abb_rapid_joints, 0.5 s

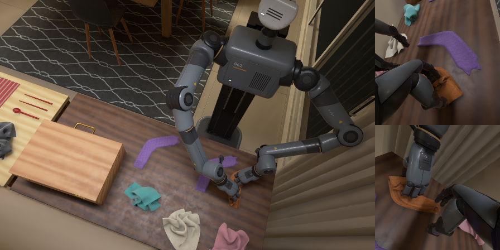R joints 87 24 -125 74 0 13 91, 535 96 896, 2 1 -100, 17 99 1, 60, tips 17 8 123, 27 85 125, 6 85 124, -16 85 121. L joints 41 67 -85 118 45 -43 23, 416 177 841, -20 24 -95, -59 74 31, 52, tips 17 -12 124, 27 -81 125, 6 -81 124, -16 -81 121. Torso joints 772. Base. Camera 861 -95 2074, -45 -9 -89, -34 94 8
T_ROB_R: MoveAbsJ [86.8,24.4,-124.7,74.0,-0.2,13.4,90.7], vmax, fine, tool0;
T_ROB_R: g_MoveTo 60.1;
T_ROB_R: Set_thumb [17.0,8.2,123.1];
T_ROB_R: Set_index [27.0,84.9,124.9];
T_ROB_R: Set_middle [5.6,84.9,124.4];
T_ROB_R: Set_ring [-16.0,85.2,121.4];
T_ROB_L: MoveAbsJ [41.2,67.5,-84.6,118.1,45.0,-43.1,22.9], vmax, fine, tool0;
T_ROB_L: g_MoveTo 52.5;
T_ROB_L: Set_thumb [17.0,-12.1,123.7];
T_ROB_L: Set_index [26.7,-81.5,124.9];
T_ROB_L: Set_middle [5.6,-80.6,124.4];
T_ROB_L: Set_ring [-15.6,-81.1,121.0];
Set_torso [772.4];
Set_base [0.0,0.0,0.0];

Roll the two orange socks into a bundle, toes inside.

T_ROB_R: g_MoveTo 60.5;
T_ROB_R: Set_thumb [16.9,8.2,123.1];
T_ROB_R: Set_index [26.9,84.9,124.6];
T_ROB_R: Set_middle [5.6,84.3,124.5];
T_ROB_R: Set_ring [-16.2,85.4,121.4];
T_ROB_L: MoveAbsJ [32.5,76.3,-80.2,123.5,34.7,-28.6,26.0], vmax, fine, tool0;
T_ROB_L: g_MoveTo 52.7;
T_ROB_L: Set_thumb [16.4,-11.7,123.6];
T_ROB_L: Set_index [26.6,-82.1,124.9];
T_ROB_L: Set_middle [5.6,-80.8,124.4];
T_ROB_L: Set_ring [-15.7,-81.3,121.0];
